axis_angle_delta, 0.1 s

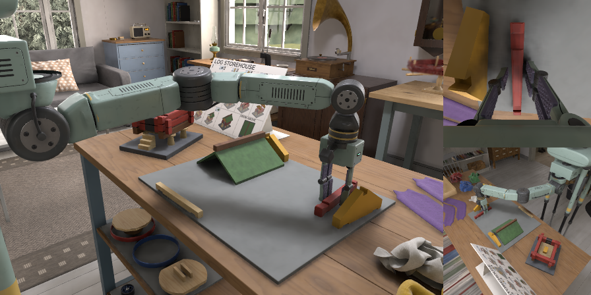R 791 -337 834, 0 0 -100, -14 99 0, 34. Base. Camera 112 -749 1253, 58 73 -37, 78 -62 0

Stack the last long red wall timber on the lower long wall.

position: 0.0 0.0 -0.1; gripper: 0.9
